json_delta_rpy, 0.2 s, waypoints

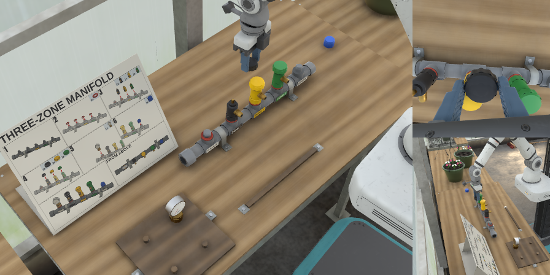R 581 61 186, -1 -1 -100, 7 -100 1, 42. Base. Camera -48 947 1228, 41 -46 -79, -75 -67 0

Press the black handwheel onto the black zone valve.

{"arm": {"position": {"x": -14.0, "y": 50.4, "z": 1.7}, "rotation": {"roll": 0.0, "pitch": 0.0, "yaw": -4.0}, "grip": 0.29}, "base": {"forward": 0.2, "left": 0.0, "turn_left": 0.0}}
